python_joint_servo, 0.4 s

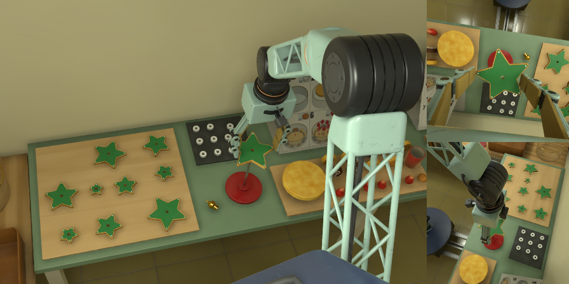R joints 5 28 110 0 42 -5, 718 -55 223, 0 0 -100, -1 100 0, 112. Torso joints 148. Base. Camera -92 374 1424, 57 -21 -80, -24 -97 8
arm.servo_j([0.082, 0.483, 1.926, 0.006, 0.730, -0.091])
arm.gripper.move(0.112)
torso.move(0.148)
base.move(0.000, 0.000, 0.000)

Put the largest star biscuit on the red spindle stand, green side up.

arm.servo_j([0.082, 0.532, 1.957, 0.007, 0.649, -0.101])
arm.gripper.move(0.108)
